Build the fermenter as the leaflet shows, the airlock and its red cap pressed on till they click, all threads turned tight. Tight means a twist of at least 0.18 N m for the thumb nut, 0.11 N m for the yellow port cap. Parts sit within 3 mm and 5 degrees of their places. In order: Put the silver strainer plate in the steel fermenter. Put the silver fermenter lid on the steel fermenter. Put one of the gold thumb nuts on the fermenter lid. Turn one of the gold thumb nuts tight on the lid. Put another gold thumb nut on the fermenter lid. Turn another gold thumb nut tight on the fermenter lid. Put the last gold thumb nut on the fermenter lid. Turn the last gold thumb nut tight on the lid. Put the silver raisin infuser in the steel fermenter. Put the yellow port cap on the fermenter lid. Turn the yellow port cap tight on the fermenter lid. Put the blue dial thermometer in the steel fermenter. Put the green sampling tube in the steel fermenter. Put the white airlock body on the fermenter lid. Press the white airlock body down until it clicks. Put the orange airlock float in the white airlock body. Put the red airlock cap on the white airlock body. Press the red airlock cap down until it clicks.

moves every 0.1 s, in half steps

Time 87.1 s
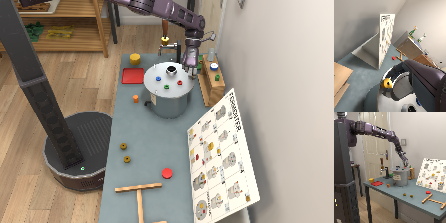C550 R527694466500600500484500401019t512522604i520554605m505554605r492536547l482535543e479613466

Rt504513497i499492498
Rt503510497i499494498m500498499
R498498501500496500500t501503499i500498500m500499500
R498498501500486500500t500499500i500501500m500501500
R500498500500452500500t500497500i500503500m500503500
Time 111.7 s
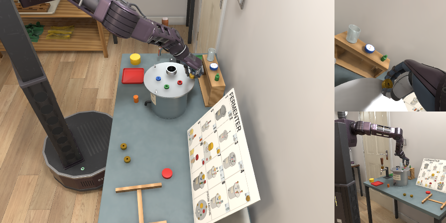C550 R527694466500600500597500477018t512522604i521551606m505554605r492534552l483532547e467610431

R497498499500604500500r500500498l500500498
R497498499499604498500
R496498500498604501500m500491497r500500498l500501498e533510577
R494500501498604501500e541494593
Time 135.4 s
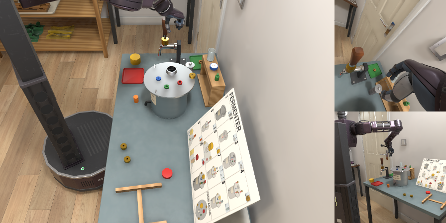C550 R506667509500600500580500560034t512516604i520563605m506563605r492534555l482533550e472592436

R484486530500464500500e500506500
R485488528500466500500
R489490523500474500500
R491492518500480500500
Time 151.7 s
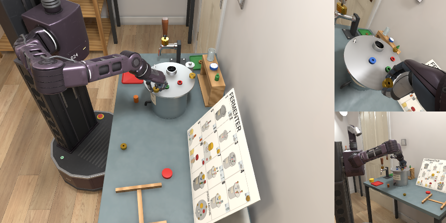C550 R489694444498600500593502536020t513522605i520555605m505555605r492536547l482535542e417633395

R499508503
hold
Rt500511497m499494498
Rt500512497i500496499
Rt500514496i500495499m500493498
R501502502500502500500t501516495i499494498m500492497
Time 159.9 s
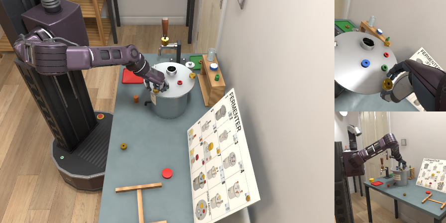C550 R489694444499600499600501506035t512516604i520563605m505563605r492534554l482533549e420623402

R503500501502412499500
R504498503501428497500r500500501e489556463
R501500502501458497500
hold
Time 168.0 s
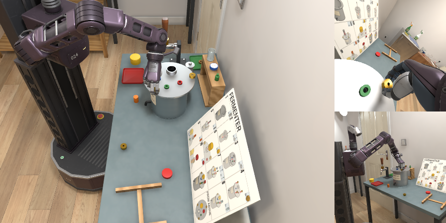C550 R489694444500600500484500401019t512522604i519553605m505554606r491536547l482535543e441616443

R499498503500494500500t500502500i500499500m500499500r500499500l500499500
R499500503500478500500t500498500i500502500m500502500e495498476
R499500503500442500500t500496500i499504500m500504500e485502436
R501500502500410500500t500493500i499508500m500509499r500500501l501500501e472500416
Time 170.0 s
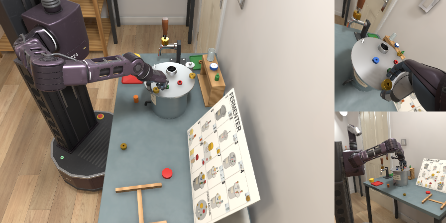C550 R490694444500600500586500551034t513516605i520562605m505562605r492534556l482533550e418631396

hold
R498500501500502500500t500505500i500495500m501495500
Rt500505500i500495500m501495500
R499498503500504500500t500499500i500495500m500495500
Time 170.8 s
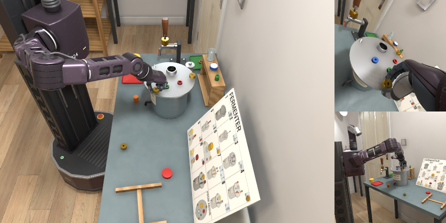C550 R490694444500600500588500547020t512522604i520555605m506555605r492534555l482533549e417630396

R499498503499518498500t502519494i499491497m499492496r500500497
R500498504500530500500t502517495l501500498
R500500504499556503500r500500498l501500498e509486514
R499498503498578501500m500493498r500500498
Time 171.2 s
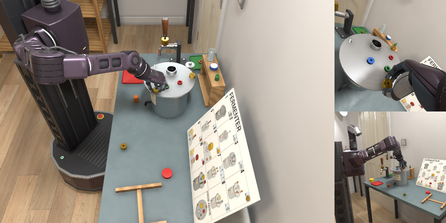C550 R490694444499600500598501521018t511523604i520554605m505554604r492534552l483533547e418627398

R501498502499594498500r500500498l500500498
R501498502499600498500
R501498502500604500500t504517495r500500498l500500498e551480560
R501498502500604500500e553474572
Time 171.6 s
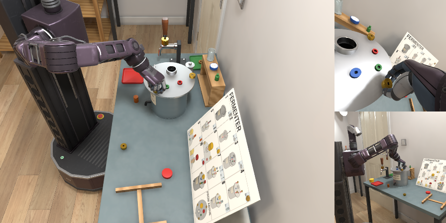C550 R490694444499600500590501456018t511523604i520554605m505553605r492533550l482533545e425624406

R501498502500604500500e552464588
R499498503498604501500r500501498l500501499e548454608
R501498502498604501500e542454618
R501498502498604501500
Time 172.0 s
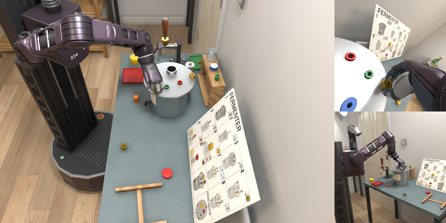C550 R489694444499600500548500412018t511523604i520554605m505553605r492534549l482534544e435616425

R501498502500604500500e536500587
R500498500500600500500e530498594
R501496502500568500500t505518495r500501499l500501499e517494576
R501496502500532500500
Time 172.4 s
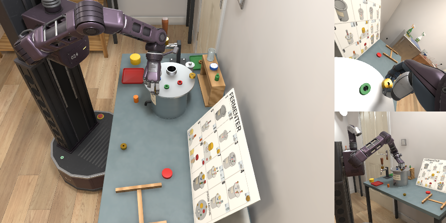C550 R489694444499600500488500401018t511523604i520554605m505554605r492534548l482534544e440616441

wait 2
Rr499501499
Rt503510498i499495499m500496499r500501500
R501498502500494500500t500501500i500499500m500499500r500499500
R500500500500474500500t500498500i500502500m500502500r500499500e494498474
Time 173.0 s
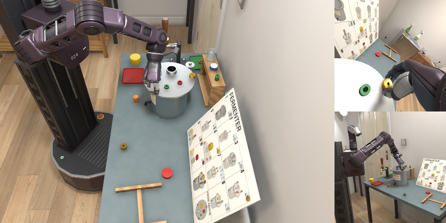C550 R489694444499600500486499401020t511522605i520555605m505554605r492536547l482535543e440616442

R500500500503438501500t500496500i500504500m500504500e485502432
R501500502503408501500t501494500i500507500m500508500r500500501l500500501e471498412
R501500502502394499500m500509500l500499503
R500498504500390500500t501497500m500505500r500499505
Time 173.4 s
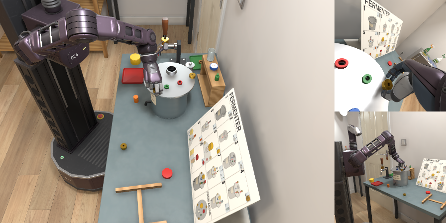C550 R490694443499600500538500408032t511516605i521561605m505561605r492535548l482535544e436615429

R498498505500390500500r500499504l500499505e454520396
R499500503502390499500t501500500i499501500l500500503e450542384
R499500498502392499500r500500502
R500500500502392499500r500500502l500500501
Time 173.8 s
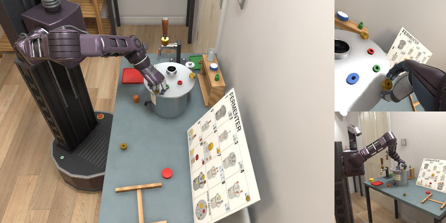C550 R490694444499600500587501450035t512515605i520562605m505563605r492534552l482534548e426620409

R500498504500392500500
R500500504500396500500r500500503l501499502
R501500502502406499500m501500500
R503500501502416499500e484548463
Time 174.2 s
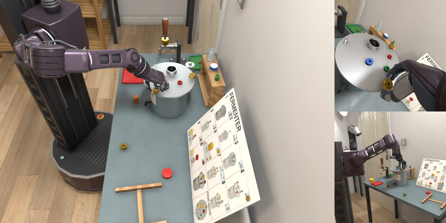C550 R489694444499600499596501527035t512516605i520563605m505563605r492534555l482533550e418624400

R503498501501442497500
R501500502499470498500
hold
R497498504500498500500
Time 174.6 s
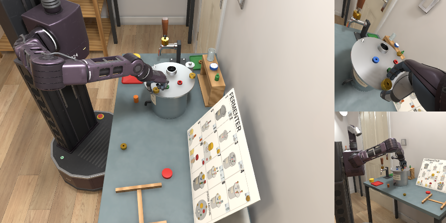C550 R490694444500600500586500552035t512516605i520563605m506563605r492534556l482533550e418630396

hold
hold
R501500502498502501500t500506500i500496500m500495500
R501500502
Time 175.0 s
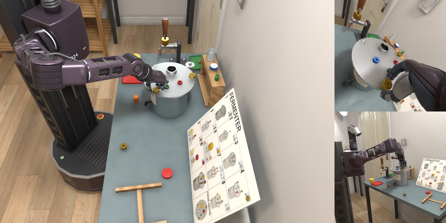C550 R490694444500600500586500551033t513516605i520562605m506562605r492534556l482533550e417630396

R501500502498502501500i500495500m500495500
R499500503500504500500i500495500m500495500
Rt500500499i500496500m500495500
R499498503500504500500i500495500m500495500
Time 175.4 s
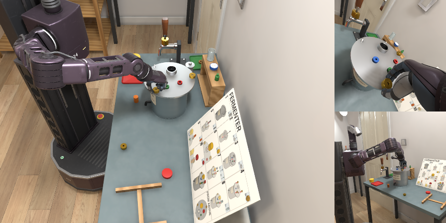C550 R490694444500600500587500550023t512520605i520556605m506555605r492534556l482533550e418630396

R499500503500506500500i500495500m500495500
R499500503500510500500i500497500m499500500
R499500503500518500500t501507499i500498499m499497498r500500499
R498500501500530500500t502514497i499496498m499494497r500500497l500500498e503484510
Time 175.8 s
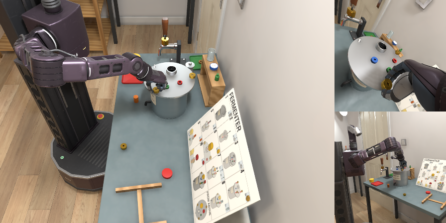C550 R490694444500600500590500543022t512519604i520554606m505554605r492534556l482533550e418628397

R497500504498554501500t502519495i499493497m500492496e507490510
R499500503498576501500m500492497
R501498502500592500500t502516496i499491498m500491497r500500498l501500498
R501498502499600498500r500500498
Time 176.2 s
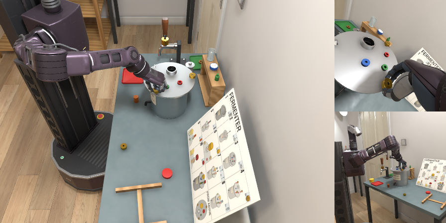C550 R490694444499600500600501507019t512522604i520554605m505553605r492534553l482533548e420626400

R502498504499604498500t503516496r500500498l501500498e550480556
R499498503500604500500i498492497r500500498l500500498e553474572
R499498503500604500500e553468586
R499500503498602501500r500500498l500500498e547454606
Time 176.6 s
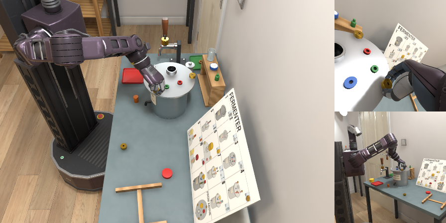C550 R490694444500600501581501442019t511521604i520553605m505552605r492533551l483533546e430621413

R499498503498604501500e544456617
R501498502498604501500
R501498502500604500500m500493497r499501499l500501499e538500586
R499498503500602500500e531498596
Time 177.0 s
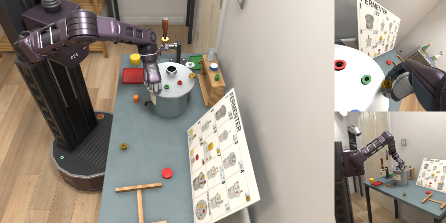C550 R489694444500600500525500403019t511521604i519553605m505552605r492533549l483533544e438616432

R502498504500572500500e520494577
R502498504500534500500t504518495i499493498r500501499l500501499
R501498502
hold
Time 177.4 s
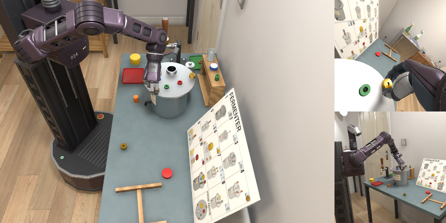C550 R489694444500600500484500401019t511522604i520553605m505553605r492535548l482535543e441616442

hold
R501498502500496500500t503510498i499495499m500495498
R501498502500486500500t501502500i500499500m500499500e496500487
R501500502501452502500t500498500i500502500m500502500e487502451
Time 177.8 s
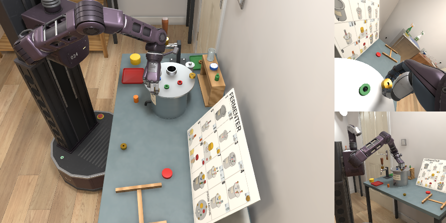C550 R489694444500600500488500401020t511521604i519554605m505553606r492535548l482535543e440616441

R503500501503418501500t500496500i500504500m500504500e477502420
R503500501502396499500t500493500i500507500m500509500r500500501l500500501
R501498502502392499500i500507500m500510500l501498502
R498498505500390500500t501498500m500506500r500499505l500499504e454504411
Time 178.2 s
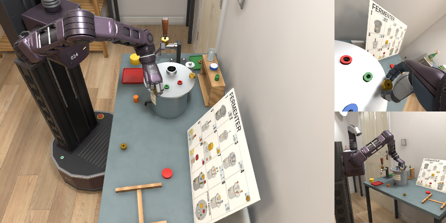C550 R490694443500600500548500412033t511515605i520560605m505561606r492535548l482534544e434614427

R498498505500390500500r500499504l500499503e452534388
R499500503500390500500m500499500
R500500500502390499500r500500502l500500501
R499500503502392499500l500500501
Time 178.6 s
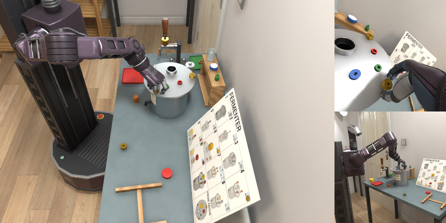C550 R490694444499600500595501469035t512516604i520563605m505563606r492534552l482533547e425620408

R499500503500394500500r500500502l500500501
R501500502500402500500r500500502l500500501
R503500501502412499500l500500501e481538465
R503498501502430499500r500500502l501500502e489558463
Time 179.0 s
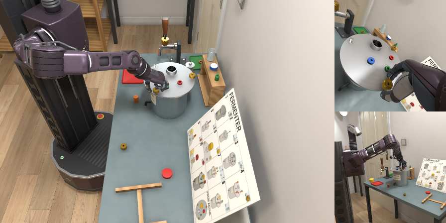C550 R490694444499600500594501535034t512516604i520563605m505563606r492534554l482533548e418625399

R501498502501460497500r500500501
R498500501499484498500
R499500503
hold
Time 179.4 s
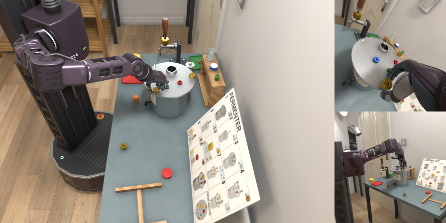C550 R490694444500600500586500551034t512516604i520563605m505563606r492534556l482533550e417631395

Rt501504500i500497500m500496500
Rt501505500i500495500m500494500
R499500503500502500500
Rt500504500i500495500m500494500
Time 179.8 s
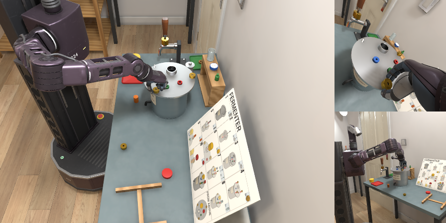C550 R490694444500600500586500551027t513519604i520559605m505559606r492534556l482533550e417631396

R499498503500502500500t500499500i500495500m500494500
R501498502498504501500i500495500m500494500
R501500502498506501500i500495500m500499499
R499500503500506500500t500503500i500499500m500497499
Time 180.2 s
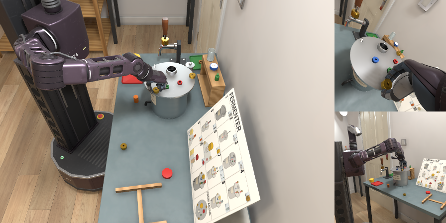C550 R490694444500600500587500549023t513518605i520554606m506554606r492534556l482533550e418630396

R498500501500508500500t501511498i500497498m500495497r500500499l500500499
R498498501500516500500t501515497i499495498m499492497r500500497l500500498
R499498503500526500500t501513497i499494498
R499500503498548501500i499493498m499491497l500500498e505486511
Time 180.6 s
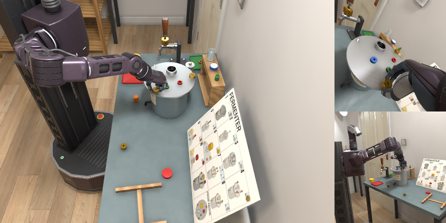C550 R490694444500600500592500539020t513521604i520554605m505553605r492534553l482533548e418628397

R499500503498572501500r500500498l501500498
R501498502500590500500r500500498
R501498502502600499500t501513496i499493498m500491496r500500498l500500498
R499498503500604500500t501516496i499492498m500490496r500500498l500500498
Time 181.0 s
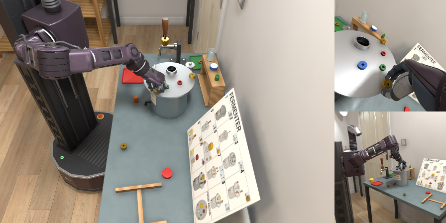C550 R490694444499600500600501494019t513521604i520553605m505553606r492534551l483533546e422625402

R499498503500604500500t501518495r500500498e553476568
R499498503500604500500t501516496r500500498l500501498e553468581
R499498503498602501500t502518495i498493498m499490496r500501498e547456602
R499498503498602501500e542456613
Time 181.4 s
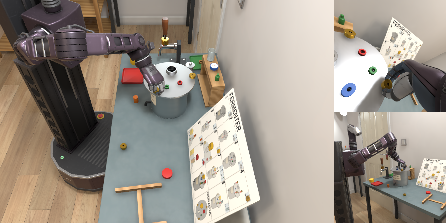C550 R490694444499600501566501425019t512521604i520552605m506553605r492534549l482534544e432619417

R499498503497604499500l500501499e539474603
R499498503499604498500r499501499e538496586
R498498501500604500500e534500592
R499498503500578500500e522496581
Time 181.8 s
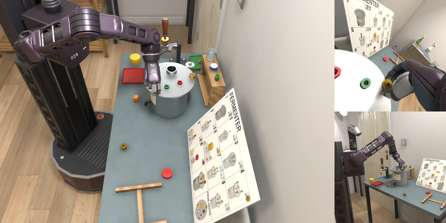C550 R490694443500600500502500400019t512521604i520552605m505553606r491535548l482535543e439616436

R500498504500540500500
R499498503
Rt503517495i499492497m500488495r500501499
Rt503514496i499493498m500490496
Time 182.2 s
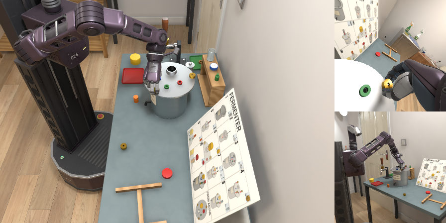C550 R489694444500600500484500401019t512521604i520553605m505553606r491535547l482535543e441616442

Rt502508498i500496499m500494497
R499498503500496500500t500502500i500499500m500498500r500499500
R501498502500484500500t500499500i500501500m500501500e495498485
R501500502500448500500t500497500i499503500m500503500e486500449
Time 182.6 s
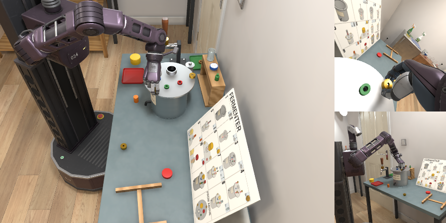C550 R490694444500600500492500400022t512520605i520554605m505555606r491535547l482535543e440616441

R501500502500414500500t500495500i499506500m499507500r500500501e474500419
R499500503502396499500t500493500i500509500m500510499r500498502l500499501
R499498503502390499500t500497500m500507499r500499505l500498505
R499498503500390500500t501500500i501504500r500499504l500499503e454506409
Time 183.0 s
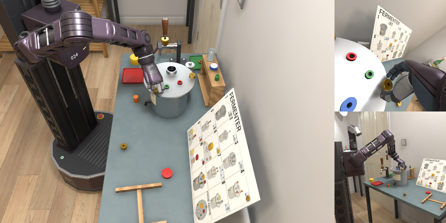C550 R490694444499600500558501419036t512514605i520562605m505563605r492533550l482534545e434615426

R499498503500390500500l500499502e453536389
R499500503500392500500m500499500r500501503l501499502
R500500500502392499500r500501503l501499503
R499500503502392499500
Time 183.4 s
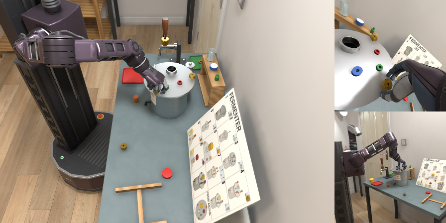C550 R490694444499600500598501479034t513516605i520563605m505563605r492534554l482532548e425620407

R499500503500392500500r500500502
R501500502500402500500l500500501
R503500501502414499500
R504498503501432497500e489558463
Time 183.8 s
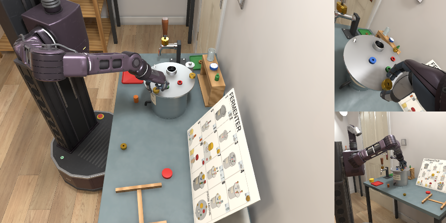C550 R490694444499600500591501542034t513516605i520563605m505562605r492534555l482532550e418625399

R501500502501460497500
R498500501
hold
hold
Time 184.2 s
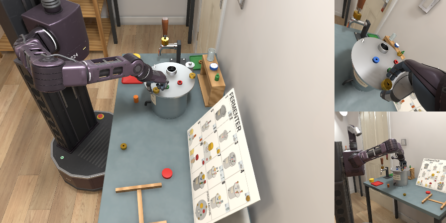C550 R490694444500600500586500552034t513516605i520563605m505562605r492534555l482532550e417632395

Rt500505500i500495500m500495500
R499500503498502501500
R499500503498504501500t500505500i500494500m500495500
Rt500505500i500494500m500495500
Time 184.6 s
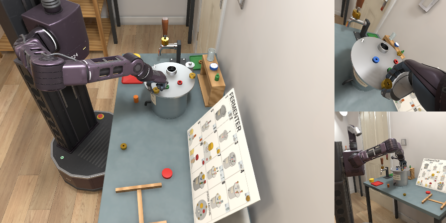C550 R490694444500600499586500550025t513520605i520557606m505557605r492534555l482532550e418631396

R499500503500504500500t499500500i500494500m500495500
R499500503500504500500t500499500i500494500m500495500
R499500503500508500500t500503499i499498499m500500499
R499498503500510500500t501511498i499497499m500497499r500500499
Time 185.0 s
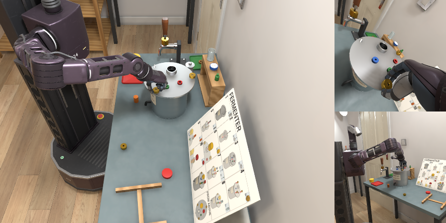C550 R490694444500600500588500547022t512520605i520554606m505555605r492534555l482532550e418630396

R498498501500518500500t502518496i498494498m500495498r500500497l501500498
R499498503500528500500t502520494i499491497m500492497
R499500503498552501500e508486512
R501500502498576501500i498489496m500490496r500500498l501500498
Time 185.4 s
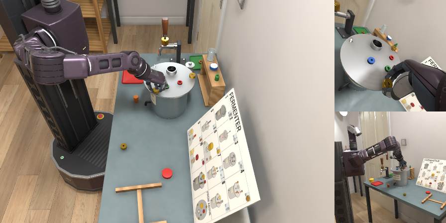C550 R489694444499600499597501523019t512523604i521554605m505555605r492534553l483532548e418627398

R501498502500594500500t503518495i498489497r500500498
R501498502500602500500r500500498l500500498
R501498502500604500500e548480557
R501498502499604498500t504519494i498490497r500500498l500500498e552474570
